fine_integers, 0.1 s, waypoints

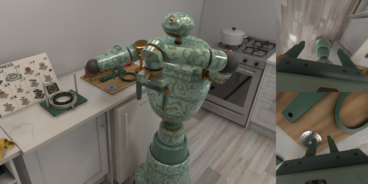R 5 -497 71, 0 0 -100, -90 43 0, 35. L 505 145 379, 0 0 -100, 0 -100 0, 110. Base. Camera 1154 562 894, -68 -51 -52, -61 79 2
463,-49744,7128,16697,-26565,-39,3531,50503,14502,37865,31413,14,-20,11000,0,0,0

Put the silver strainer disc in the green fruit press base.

5481,-50086,7996,14691,-27764,68,3531,50492,14475,37971,31414,14,-7,11000,11,1,-2
